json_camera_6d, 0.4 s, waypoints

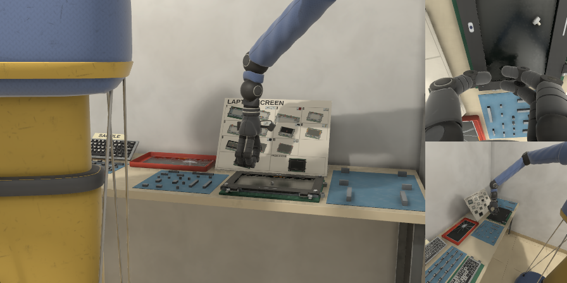R 132 85 1744, 0 98 18, -43 16 -89, 17, tips 0 -21 159, 15 19 160, -15 19 160. Base. Camera 442, 0 -98 -18
{"arm": {"position": [0.132, 0.085, 1.744], "rotation": [0.901, 0.080, -0.427, -0.435, 0.162, -0.886], "gripper": 0.017, "thumb": [0.000, -0.021, 0.159], "index": [0.015, 0.019, 0.160], "middle": [-0.015, 0.019, 0.160]}, "base": [0.000, 0.000, 0.000]}

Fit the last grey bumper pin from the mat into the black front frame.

{"arm": {"position": [0.144, 0.088, 1.726], "rotation": [0.613, 0.144, -0.777, -0.790, 0.109, -0.603], "gripper": 0.017, "thumb": [0.000, -0.021, 0.158], "index": [0.015, 0.019, 0.160], "middle": [-0.015, 0.019, 0.160]}, "base": [0.000, 0.000, 0.000]}
